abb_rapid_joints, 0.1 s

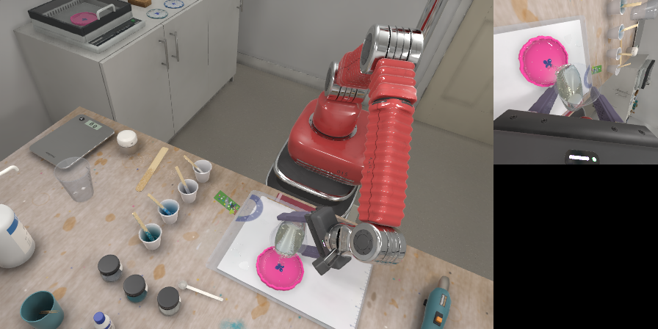R joints -19 42 83 -31 87 -124, 559 33 86, -28 -63 -72, -33 -64 69, 76. Camera 1065 101 843, -64 -26 -73, -44 89 7
MoveAbsJ [-18.5,42.4,83.3,-30.8,87.4,-124.4], vmax, fine, tool0;
g_MoveTo 76.5;

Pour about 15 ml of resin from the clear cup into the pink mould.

MoveAbsJ [-19.0,39.5,87.0,-31.9,83.5,-120.7], vmax, fine, tool0;
g_MoveTo 72.7;
